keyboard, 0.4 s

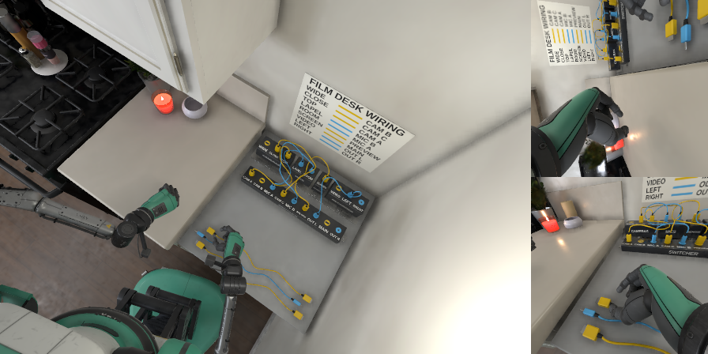R -85 984 149, -56 74 37, 55 0 84, 15, tips 15 26 124, 15 68 125, 6 44 74, -10 40 66, -21 39 59. L -262 894 273, -25 67 70, -94 0 -33, 10, tips 15 -29 124, 15 -64 126, 6 -44 74, -10 -40 66, -21 -39 59. Base. Camera 1028, 8 93 36, 100 -8 0

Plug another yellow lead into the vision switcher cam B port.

R> a13 f11 w7 x1 L> x1
